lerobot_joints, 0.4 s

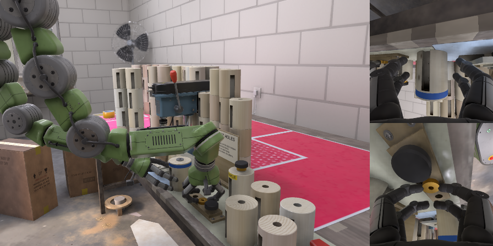R joints 37 11 3 78 61 -111 -142, 479 -365 24, 26 33 -91, -78 62 0, 25, tips 18 -21 130, 18 20 129, -18 11 127, -18 -12 127. L joints -50 -3 17 63 -34 -26 -37, 489 -196 44, 72 -48 -49, 56 83 1, 98, tips 19 57 146, 18 -57 147, -18 -57 147, -18 57 147. Torso joints 737. Base. Camera -152 -965 466, 67 71 -22, 72 -69 -2
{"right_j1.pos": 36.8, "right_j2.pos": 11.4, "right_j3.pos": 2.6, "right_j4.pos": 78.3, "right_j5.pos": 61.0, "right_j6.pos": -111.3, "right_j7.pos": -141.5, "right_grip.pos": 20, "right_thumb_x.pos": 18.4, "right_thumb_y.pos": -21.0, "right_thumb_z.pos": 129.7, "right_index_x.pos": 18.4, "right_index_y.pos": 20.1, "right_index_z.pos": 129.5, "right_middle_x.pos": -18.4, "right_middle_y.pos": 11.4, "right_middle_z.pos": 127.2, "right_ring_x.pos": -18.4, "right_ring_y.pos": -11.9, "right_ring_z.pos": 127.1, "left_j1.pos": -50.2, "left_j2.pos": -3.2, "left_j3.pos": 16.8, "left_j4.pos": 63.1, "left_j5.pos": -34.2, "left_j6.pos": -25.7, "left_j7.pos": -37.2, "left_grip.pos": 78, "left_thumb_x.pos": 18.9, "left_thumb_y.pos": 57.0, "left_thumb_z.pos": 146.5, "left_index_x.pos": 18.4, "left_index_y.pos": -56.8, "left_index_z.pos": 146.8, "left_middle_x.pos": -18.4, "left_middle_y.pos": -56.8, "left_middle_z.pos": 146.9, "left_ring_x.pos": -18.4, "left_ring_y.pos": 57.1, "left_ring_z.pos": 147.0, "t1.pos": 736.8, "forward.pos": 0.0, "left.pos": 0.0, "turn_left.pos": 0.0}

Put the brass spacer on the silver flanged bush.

{"right_j1.pos": 36.8, "right_j2.pos": 11.4, "right_j3.pos": 2.2, "right_j4.pos": 85.5, "right_j5.pos": 66.3, "right_j6.pos": -120.5, "right_j7.pos": -133.6, "right_grip.pos": 8, "right_thumb_x.pos": 18.4, "right_thumb_y.pos": -19.0, "right_thumb_z.pos": 129.4, "right_index_x.pos": 18.4, "right_index_y.pos": 16.9, "right_index_z.pos": 129.1, "right_middle_x.pos": -18.4, "right_middle_y.pos": 14.8, "right_middle_z.pos": 129.1, "right_ring_x.pos": -18.4, "right_ring_y.pos": -15.1, "right_ring_z.pos": 129.2, "left_j1.pos": -50.2, "left_j2.pos": -6.0, "left_j3.pos": 22.7, "left_j4.pos": 59.8, "left_j5.pos": -34.6, "left_j6.pos": -25.5, "left_j7.pos": -36.9, "left_grip.pos": 78, "left_thumb_x.pos": 18.9, "left_thumb_y.pos": 57.0, "left_thumb_z.pos": 146.4, "left_index_x.pos": 18.4, "left_index_y.pos": -56.9, "left_index_z.pos": 146.7, "left_middle_x.pos": -18.4, "left_middle_y.pos": -56.9, "left_middle_z.pos": 146.8, "left_ring_x.pos": -18.4, "left_ring_y.pos": 58.1, "left_ring_z.pos": 146.9, "t1.pos": 732.9, "forward.pos": 0.0, "left.pos": 0.0, "turn_left.pos": 0.0}
